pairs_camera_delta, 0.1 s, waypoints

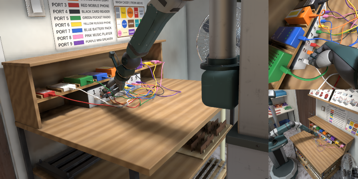R -140 20 1073, -81 55 19, 40 29 87, 0, tips 15 43 123, 24 52 125, 6 51 125. Base. Camera 1117, -8 -96 -25

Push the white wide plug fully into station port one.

position x=-1 y=+3 z=+3 rotation rx=-0.1 ry=+0.0 rz=+0.0 thumb thumb_x=+0 thumb_y=+2 thumb_z=-1 index index_x=+0 index_y=-1 index_z=+0 middle middle_x=+0 middle_y=-1 middle_z=+0 | base forward=-1 left=+0 turn_left=+0.0
